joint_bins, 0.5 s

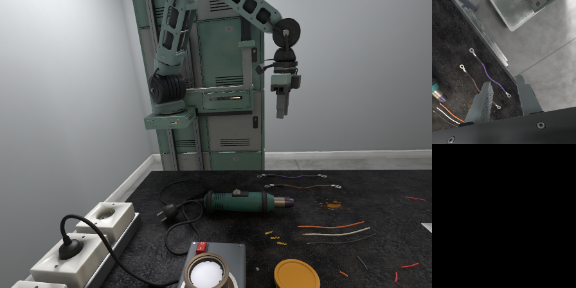R joints -48 27 24 105 -14 53 12, 407 313 1069, 0 -3 -100, -92 39 -1, 35. Torso joints 731. Camera 1116 215 1238, -92 -16 -35, -14 99 -8

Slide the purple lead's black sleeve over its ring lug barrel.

149 147 134 140 106 104 63 52 128
